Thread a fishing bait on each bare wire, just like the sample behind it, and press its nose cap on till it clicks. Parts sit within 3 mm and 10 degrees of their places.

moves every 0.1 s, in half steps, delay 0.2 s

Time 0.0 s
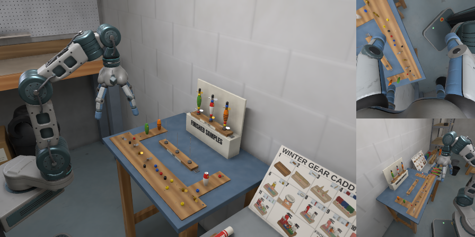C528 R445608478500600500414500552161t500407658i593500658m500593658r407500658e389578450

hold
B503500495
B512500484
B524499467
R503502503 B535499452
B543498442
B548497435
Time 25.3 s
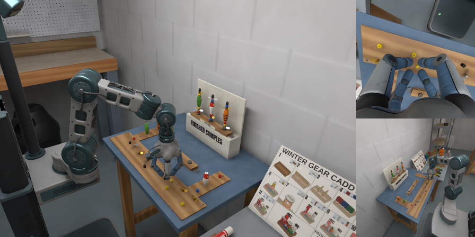C528 R493673457500600500489500599022t500479658i520500657m500520657r479500658e427580458

hold
R500500500
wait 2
R500508500
R500520500
R500538500
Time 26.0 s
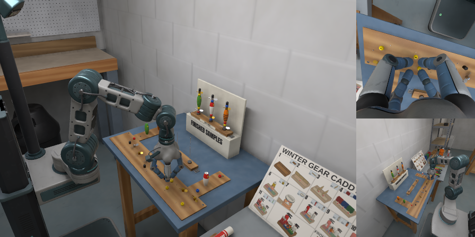C528 R493674457500600500489500599022t500479658i520500657m500520657r479500658e427580458

R500550502
R500552502
R500546500
R500532500
R500518500t500506500i496500501m500496501r505500500
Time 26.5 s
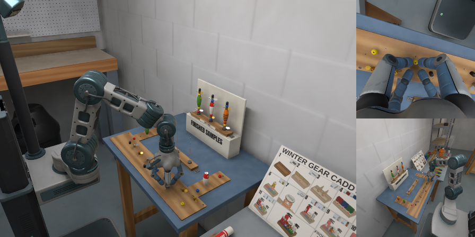C528 R493686457500600500489500599022t500479658i520500657m500520657r479500658e433582458

R500510500
Rt500506500i496500500m500496500r505500500
R498506502t500506500i494500500m500494500r505500500
Rt500506500r505500500
Rt500501500i495500500m500499500r505500500
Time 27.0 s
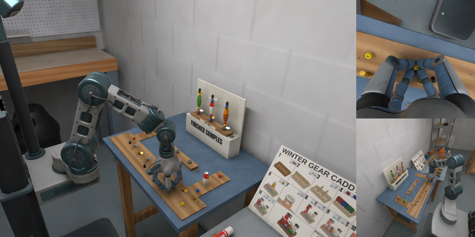C528 R493688457500600500489500599011t500486658i516500658m500516658r485500658e434582458

Rt500502499i498500499m500498499r501500499
Rt500505497i493500496m500493496r505500497
Rt500507496i491500495m500490495r508500495
Rt500507497
hold
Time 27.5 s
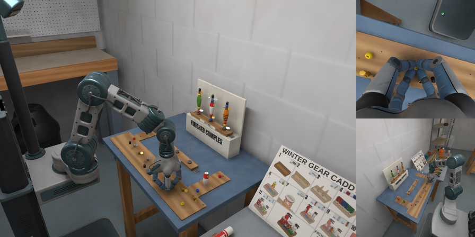C528 R493689457500600500489500599007t500488658i514500657m500514657r487500657e434582458

hold
R500498500
R500488502
R499466508
R499444520500502500500e472492500
R499428542500506500500
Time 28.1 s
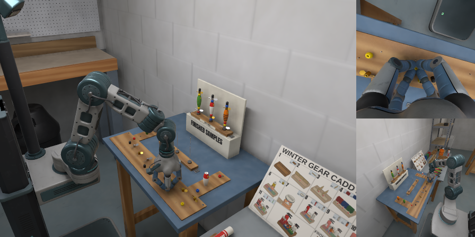C528 R493687457500600500489500599007t500488658i514500657m500514657r487500657e432581458

R497422564500510500500
R496426582500510502500
R495434592500508502500
R497442596502508500500
R497446600502510502500
